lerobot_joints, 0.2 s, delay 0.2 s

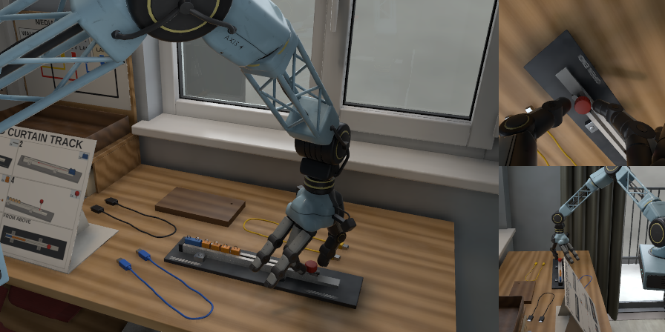R joints 57 56 36 94 -43 45 -155, 660 -395 59, 0 0 -100, -89 45 0, 32, tips 0 -29 176, 30 124 157, 0 27 178, -30 123 158. Torso joints 525. Camera -115 -736 666, 76 50 -42, 55 -83 1
{"j1.pos": 57.5, "j2.pos": 55.5, "j3.pos": 35.7, "j4.pos": 93.7, "j5.pos": -43.0, "j6.pos": 45.4, "j7.pos": -155.4, "grip.pos": 21, "thumb_x.pos": 0.0, "thumb_y.pos": -28.9, "thumb_z.pos": 175.8, "index_x.pos": 30.3, "index_y.pos": 124.3, "index_z.pos": 157.0, "middle_x.pos": 0.0, "middle_y.pos": 26.7, "middle_z.pos": 178.1, "ring_x.pos": -30.3, "ring_y.pos": 123.2, "ring_z.pos": 158.4, "t1.pos": 524.6}

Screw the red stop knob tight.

{"j1.pos": 57.8, "j2.pos": 55.6, "j3.pos": 35.8, "j4.pos": 93.8, "j5.pos": -42.4, "j6.pos": 45.2, "j7.pos": -155.0, "grip.pos": 18, "thumb_x.pos": 0.0, "thumb_y.pos": -24.9, "thumb_z.pos": 175.8, "index_x.pos": 30.3, "index_y.pos": 124.3, "index_z.pos": 157.0, "middle_x.pos": 0.0, "middle_y.pos": 22.7, "middle_z.pos": 178.1, "ring_x.pos": -30.3, "ring_y.pos": 124.6, "ring_z.pos": 157.0, "t1.pos": 524.6}
